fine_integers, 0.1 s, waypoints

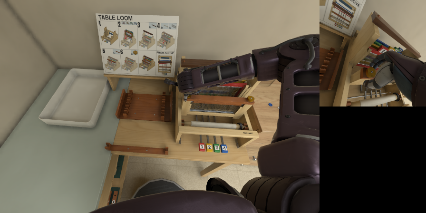R 492 -213 995, 0 0 -100, 73 -68 0, 40, tips 12 12 105, 20 65 106, 5 65 105, -8 34 55, -18 33 50. Base. Head -10 56. Camera 122 -15 1490, 55 -9 -83, -17 -99 0
49154,-21272,99533,28803,12509,33,4041,1183,1187,10478,1978,6468,10557,512,6507,10524,-839,3395,5519,-1803,3287,4997,0,0,0,-1724,9749

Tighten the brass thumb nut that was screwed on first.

49119,-21266,99573,28769,12543,24,3937,1248,1331,10488,1955,6567,10561,514,6558,10548,-858,3388,5443,-1757,3297,4999,16,6,0,-1704,9708
